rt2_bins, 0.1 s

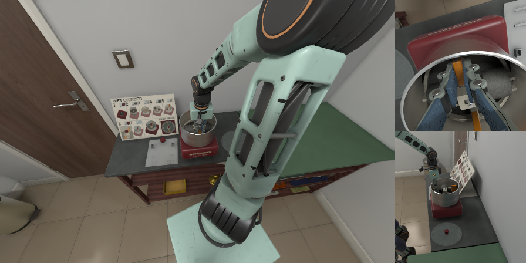R 404 -98 195, 6 0 -100, 28 96 2, 11. Base. Camera -12 103 713, 61 -28 -74, -41 -91 0

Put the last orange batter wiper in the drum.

0 128 128 131 129 129 128 255 128 128 128
